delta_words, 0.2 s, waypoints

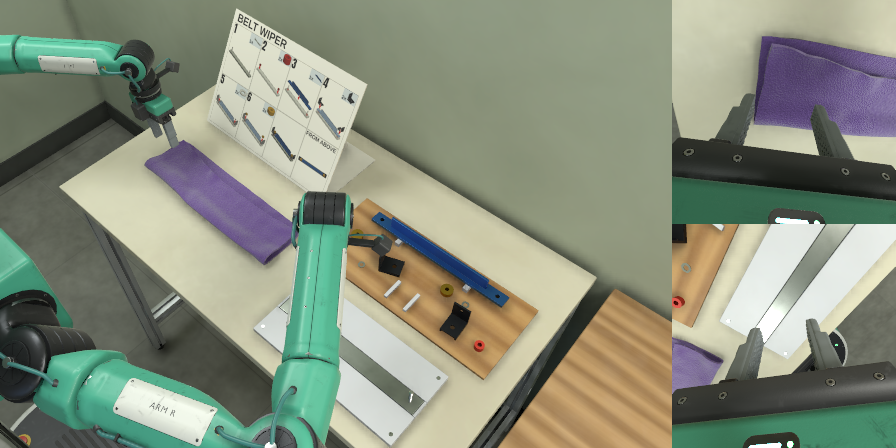R -23 965 613, 1 100 0, 6 0 -100, 46. L -427 1066 1112, 12 99 -12, 72 -17 -68, 60. Base. Camera 1131, -1 79 62, 100 1 0

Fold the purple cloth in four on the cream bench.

R left 1 up 1 L left 1 down 24 near 1 B500501500
